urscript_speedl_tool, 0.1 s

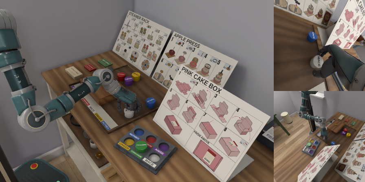R -34 766 871, 1 100 -1, 100 -1 -3, 61, tips 15 9 124, 24 85 126, 6 85 125, -10 41 66, -21 39 60. Base. Camera 812, 1 60 80, 100 -1 0

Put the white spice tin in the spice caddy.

speedl(in_tool([0.000, 0.000, 0.000, 0.00, 0.00, 0.00]), a=5)
rq_move(98)
set_thumb([0.000, 0.024, 0.000])
set_index([0.000, -0.016, 0.000])
set_middle([0.005, -0.025, 0.000])
set_ring([0.000, 0.000, 0.000])
set_little([0.000, 0.000, 0.000])
set_base([0.000, 0.000, 0.00])
